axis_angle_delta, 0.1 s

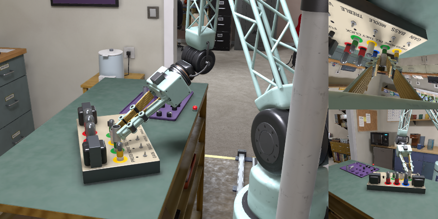R 558 -76 119, 41 71 -57, -87 49 -3, 25. Base. Camera -98 750 595, 48 -80 -37, -86 -52 -1

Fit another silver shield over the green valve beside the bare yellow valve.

position: 0.0 0.0 -1.6; rotation: -0.89 0.39 -0.25 0.4; gripper: 0.0
base: 0.0 0.0 0.0
